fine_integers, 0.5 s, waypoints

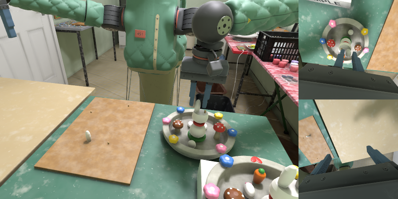R 755 -301 296, 0 0 -100, 0 -100 0, 110. L 719 299 135, 0 0 -100, -2 -100 0, 24. Camera 1185 274 406, -83 -21 -51, -25 97 1
75473,-30101,29604,31398,2,-38,11000,71940,29854,13501,-31399,378,-15,2409

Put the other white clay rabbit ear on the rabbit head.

75435,-30154,29615,31401,2,-20,11000,72984,26891,17650,-31310,-2518,-4,2409
